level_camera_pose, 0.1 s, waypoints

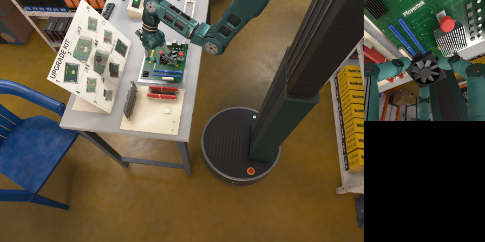R -153 866 707, 29 95 -12, 89 -22 39, 51, tips 0 -34 151, 28 16 151, -30 18 151. Base. Camera 968, -8 91 41, 100 9 0
R462716427529595488589478539051t500500500i500500500m500500500 B500500500

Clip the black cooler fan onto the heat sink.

R464717432520597490591485538036t500532485i465480479m537474476
